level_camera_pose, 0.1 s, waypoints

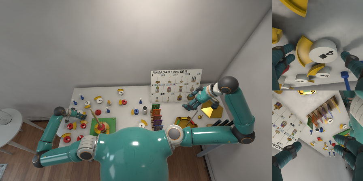R 281 671 397, -36 91 22, -52 0 -85, 64, tips 0 -41 145, 12 40 146, -12 41 147. L -490 1091 524, 22 91 36, -86 0 52, 92, tips 0 55 145, 12 -54 146, -12 -54 146. Base. Camera 1112, -1 82 57, 100 1 0
R570668349464591522448500415064t500500500i500500500m500500500 L378773381522591536414500552092t500500500i500500500m500500500 B500500500

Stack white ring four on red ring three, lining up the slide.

R570668349464591522449501414065i500501500 L378773381522591536415500552085t500493500i500506500m500506500 B499500500
